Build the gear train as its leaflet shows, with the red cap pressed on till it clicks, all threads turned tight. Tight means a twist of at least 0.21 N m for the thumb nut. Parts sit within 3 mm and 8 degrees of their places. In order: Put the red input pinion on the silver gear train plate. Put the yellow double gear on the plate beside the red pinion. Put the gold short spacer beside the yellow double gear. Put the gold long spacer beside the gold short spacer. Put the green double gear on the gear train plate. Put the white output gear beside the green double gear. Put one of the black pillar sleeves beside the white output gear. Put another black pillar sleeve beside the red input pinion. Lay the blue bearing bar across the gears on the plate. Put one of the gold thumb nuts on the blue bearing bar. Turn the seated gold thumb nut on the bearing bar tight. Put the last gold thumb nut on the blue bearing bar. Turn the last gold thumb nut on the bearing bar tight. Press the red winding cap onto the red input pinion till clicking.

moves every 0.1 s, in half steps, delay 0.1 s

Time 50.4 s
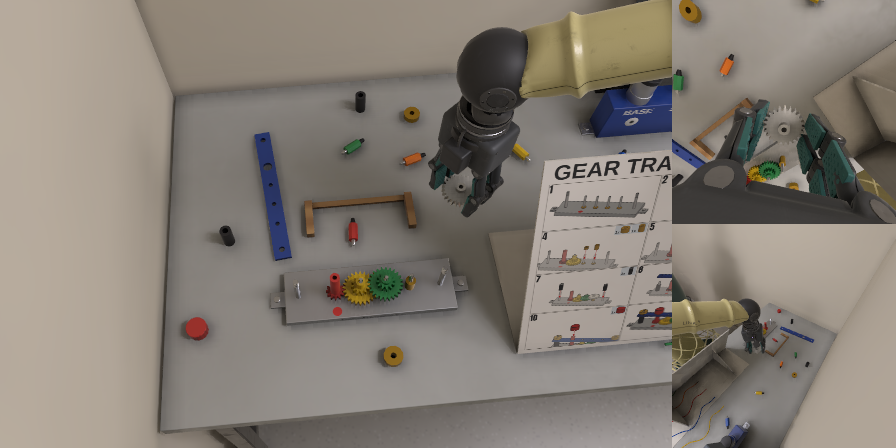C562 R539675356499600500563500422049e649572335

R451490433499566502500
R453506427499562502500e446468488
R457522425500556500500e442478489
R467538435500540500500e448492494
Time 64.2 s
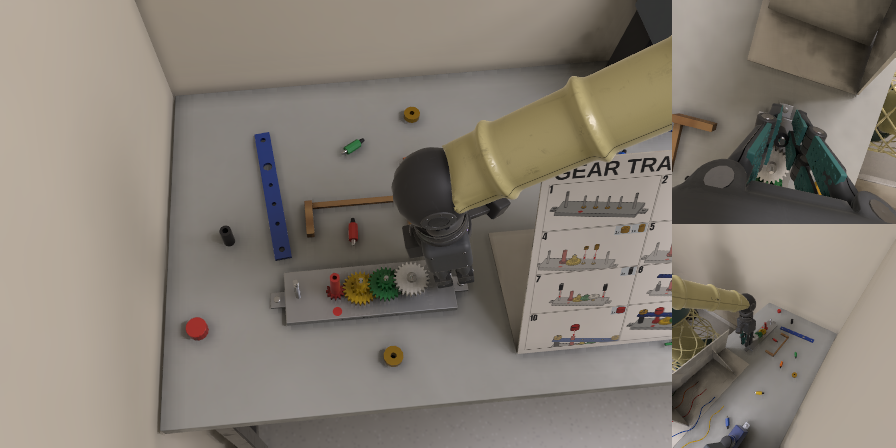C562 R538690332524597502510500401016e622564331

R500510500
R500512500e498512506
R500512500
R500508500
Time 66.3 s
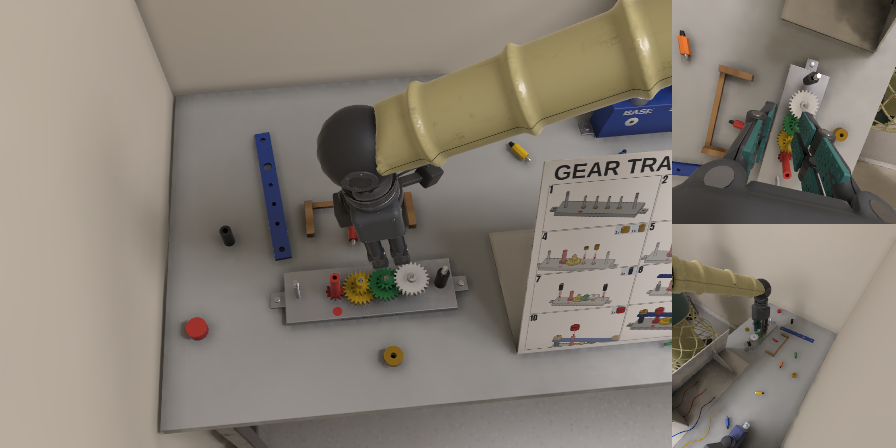C562 R512680338517598501510499400032e608566330

R397508520502500514500e440540498
R397508523500500513500e438540494
R397508523500500513500e433542490
R398508521501500511500e433544488
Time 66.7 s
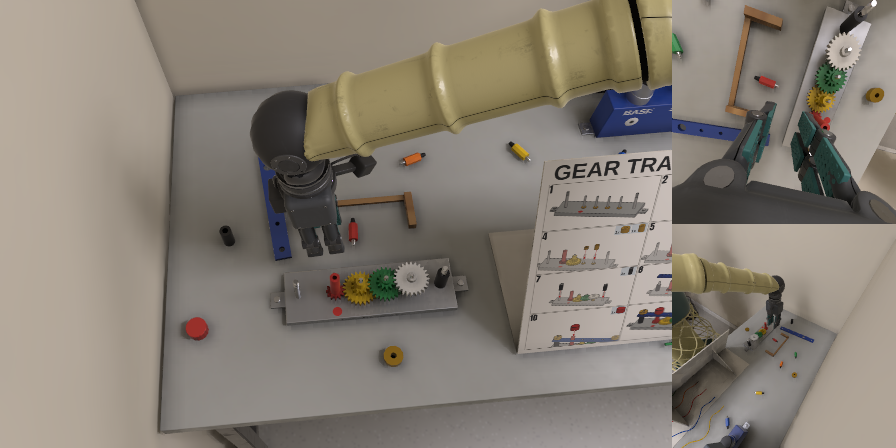C562 R489681343509600500510499400032e594575329

R399508521501500511500e430548485
R400508523501500508500e428548478
R410512520502500507500e429550477
R422516517
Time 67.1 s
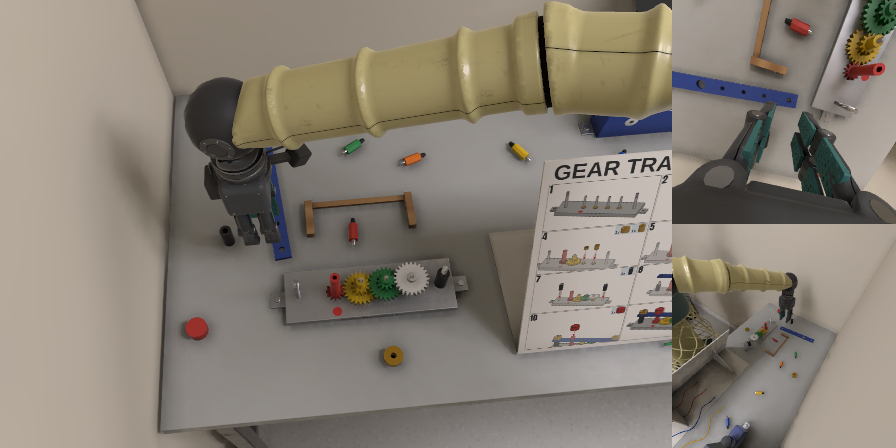C562 R467683348502600499510499400032e578586326

R444520512
R467522507
R486514504
hold
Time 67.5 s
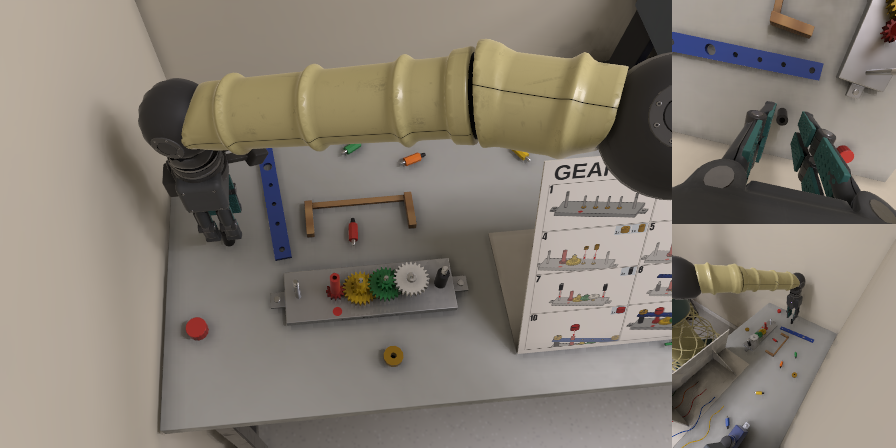C562 R455687350501600500510500400032e566595321

hold
hold
hold
R500514500
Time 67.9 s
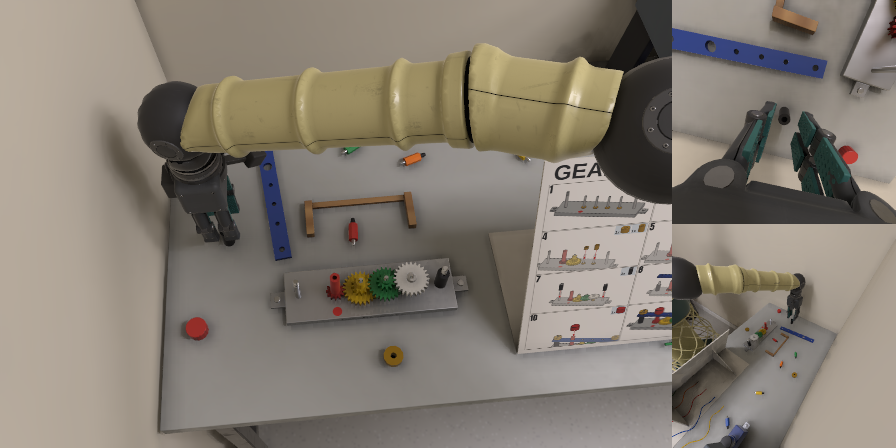C562 R454687351500600500510500400032e566595321

R501526498
R500534497
R500534500
R500528500
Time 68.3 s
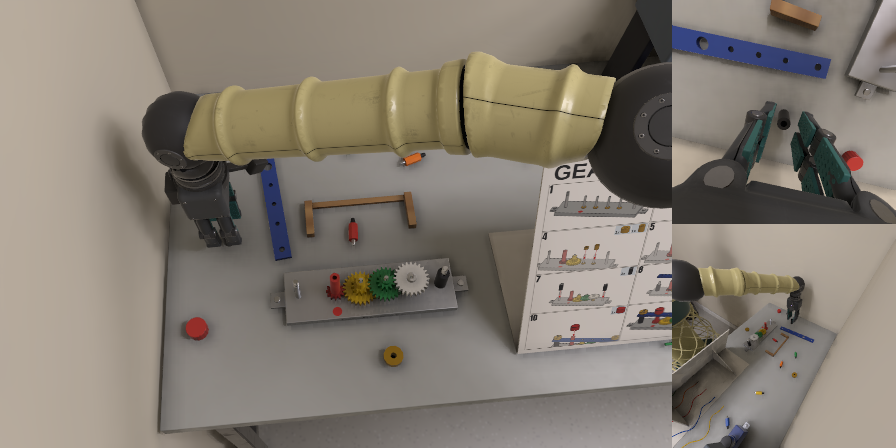C562 R454691350500600500510500400032e565597321

R500520500
hold
hold
R500498500500500500475
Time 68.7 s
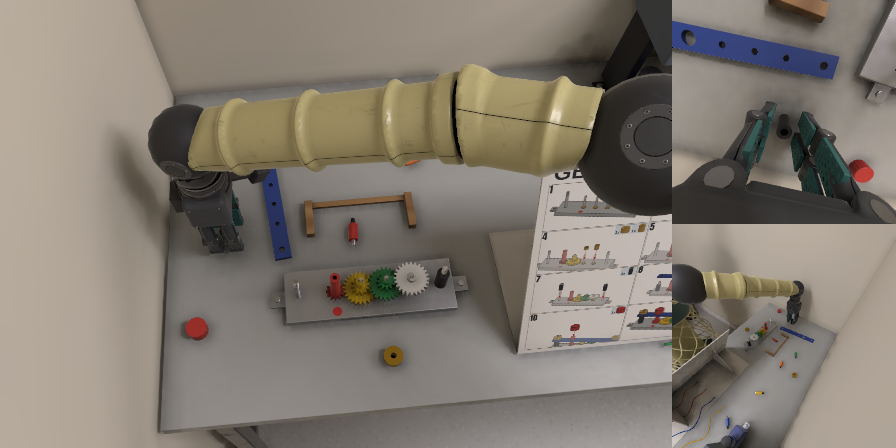C562 R454697351500600500510500400032e564600321

hold
hold
hold
hold
